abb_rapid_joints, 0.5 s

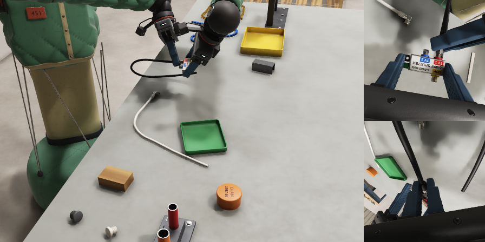R joints 112 -7 -101 104 -113 83 -136, 616 351 96, 67 6 -74, -71 35 -61, 10. L joints -39 129 28 104 147 -82 90, 654 378 99, -44 -34 -83, -86 43 28, 62. Torso joints 506. Camera 1733 28 700, -78 23 -58, 31 95 -3
T_ROB_R: MoveAbsJ [112.3,-7.3,-101.3,103.9,-112.8,83.3,-135.6], vmax, fine, tool0;
T_ROB_R: g_MoveTo 10.1;
T_ROB_L: MoveAbsJ [-39.0,129.0,27.5,103.9,147.3,-82.1,90.1], vmax, fine, tool0;
T_ROB_L: g_MoveTo 62.1;
Set_torso [506.1];

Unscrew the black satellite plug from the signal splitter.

T_ROB_R: MoveAbsJ [114.3,-9.2,-103.4,104.5,-115.8,85.7,-134.2], vmax, fine, tool0;
T_ROB_R: g_MoveTo 0.0;
T_ROB_L: MoveAbsJ [-39.0,128.9,27.6,104.0,147.4,-81.6,90.5], vmax, fine, tool0;
T_ROB_L: g_MoveTo 52.6;
